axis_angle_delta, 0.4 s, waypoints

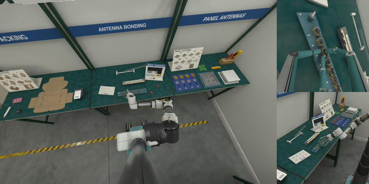R 556 45 34, 64 14 -76, 56 -76 33, 16, tips 0 -14 199, 13 7 199, -12 7 199. Base. Camera 38 -15 1160, 41 -6 -91, -16 -99 0

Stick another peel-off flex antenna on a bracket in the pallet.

position: -0.4 -0.3 0.0; rotation: 0.23 -0.97 -0.01 6.6; gripper: 1.5; thumb: 0.0 0.0 0.0; index: -0.1 0.0 0.1; middle: 0.0 0.0 0.0
base: 0.0 0.0 0.0
